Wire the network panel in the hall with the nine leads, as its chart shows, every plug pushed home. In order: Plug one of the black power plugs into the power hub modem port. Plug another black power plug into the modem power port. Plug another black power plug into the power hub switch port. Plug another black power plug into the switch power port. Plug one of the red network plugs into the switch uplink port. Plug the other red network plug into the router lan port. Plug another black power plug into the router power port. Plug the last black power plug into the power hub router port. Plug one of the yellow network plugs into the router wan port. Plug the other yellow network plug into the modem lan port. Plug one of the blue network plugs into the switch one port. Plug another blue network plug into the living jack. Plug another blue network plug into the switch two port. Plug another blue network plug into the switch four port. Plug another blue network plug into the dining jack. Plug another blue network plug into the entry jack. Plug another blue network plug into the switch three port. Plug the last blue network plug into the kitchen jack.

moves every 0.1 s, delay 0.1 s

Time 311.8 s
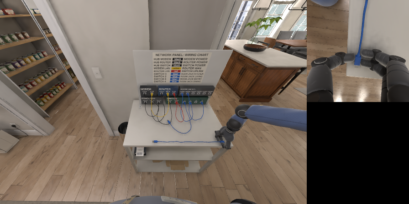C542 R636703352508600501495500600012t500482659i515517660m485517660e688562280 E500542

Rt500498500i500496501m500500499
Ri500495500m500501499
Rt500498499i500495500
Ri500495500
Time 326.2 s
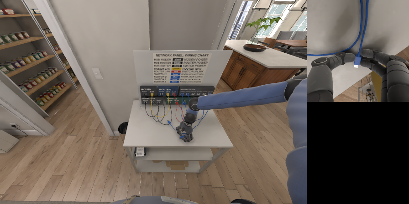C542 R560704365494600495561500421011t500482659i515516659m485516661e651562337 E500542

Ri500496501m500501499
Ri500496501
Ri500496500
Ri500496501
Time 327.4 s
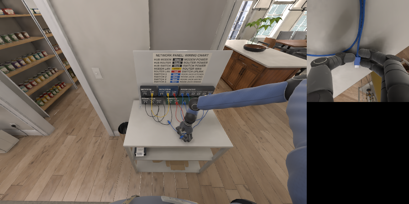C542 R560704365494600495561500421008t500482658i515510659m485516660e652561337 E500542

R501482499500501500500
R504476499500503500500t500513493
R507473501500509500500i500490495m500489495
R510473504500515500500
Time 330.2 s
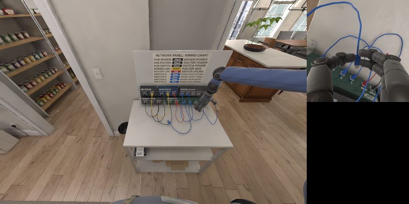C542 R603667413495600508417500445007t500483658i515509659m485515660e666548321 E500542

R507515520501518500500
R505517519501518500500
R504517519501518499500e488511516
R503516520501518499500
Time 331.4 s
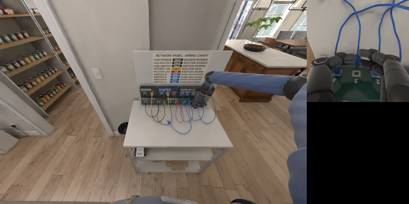C542 R609685436501600510400500503007t500483658i515509659m485515660e652560335 E500542

hold
hold
R500499506499499500500
R501499512497497500500
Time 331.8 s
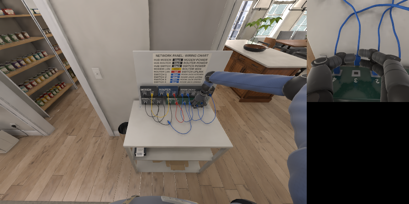C542 R609685436500599510400500503007t500483658i515509659m485515660e652560335 E500542

R500498513
R500498510
R499498508
R499498507
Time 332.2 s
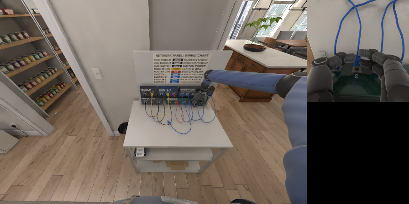C542 R610685441500600507400500501007t500483658i515509659m485515660e647561340 E500542

R499498504
hold
hold
hold
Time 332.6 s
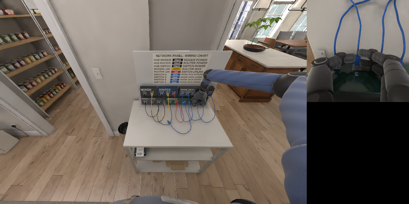C542 R610685443500600507400500501007t500483658i515509659m485515660e646561342 E500542

hold
hold
R499499504
R499499506
R499498508501499500500
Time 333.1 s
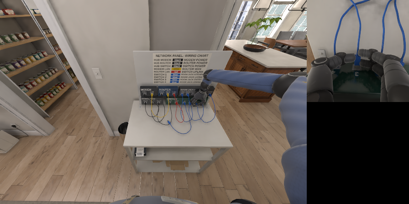C542 R610685444500600508400500501007t500483658i515509659m485515660e646561342 E500542

R499499508
R499499509
R499499510501499499500
R499499511
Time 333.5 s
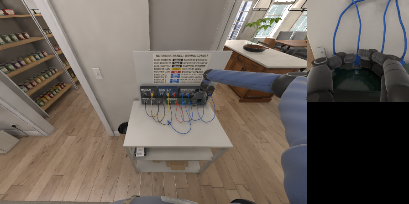C542 R610685446500600508400500500007t500483658i515509659m485515659e645562343 E500542

R499500509501500500500
R499499508
hold
R500499508500500500500
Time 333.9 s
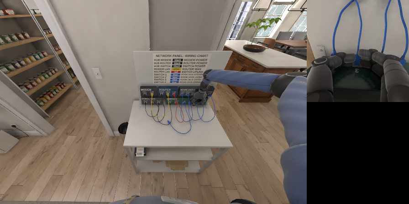C542 R610685447500600510400500499007t500483658i515509659m485515660e645562343 E500542

hold
R499499507
R499499502
R500499497t500513493m500489495
R500499496t500509495i500495497m500492496
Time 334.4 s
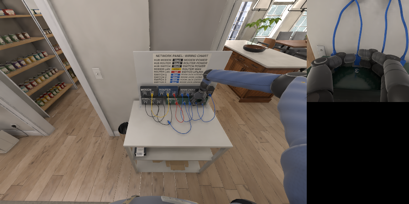C542 R610685446500599510400500498007t500483658i515509659m485515660e646562342 E500542

Rt500502498i500503500m500499499
Rt500497500i500509501m500504500
Rt500496501i500510502m500504501
Rt500496501i500509502m500504501
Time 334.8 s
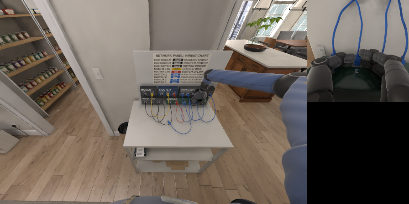C542 R610685445500599510400500499011t500482658i515514659m485516659e646561341 E500542

Ri500504501m500504501
Rt500496501i500501500m500505501
R500498497i500499500
R500493495
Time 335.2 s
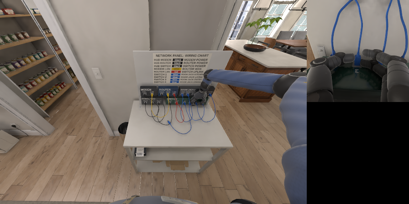C542 R610685445500600510400500499015t500481658i515520660m485517659e647561341 E500542

R499487491t500493502i500502500m500508502
R498481484m500505501
R495475479500499500500t500499500m500501500
R492466476500497500500m500498499
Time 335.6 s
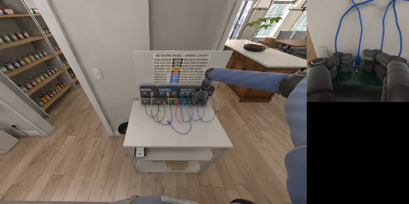C542 R610679440500599510400500499026t500474659i515521660m485524661e652558336 E500542

R487458476499495500500t500502499e512479489
R484454477499495500500e507477492
R479455479499495500500e506478493
R472465476498495500500e501476497
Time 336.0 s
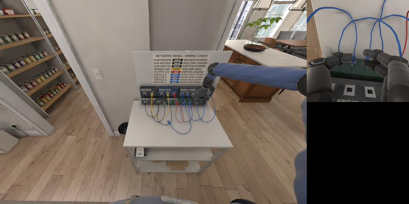C542 R604662430500599511400501492023t500476658i515522660m485522660e657548330 E500542

R463474472498495501500e494467502
R457486469498495500500e492472504
R455492469499495500500e492486506
R456501470499495500500e491499509
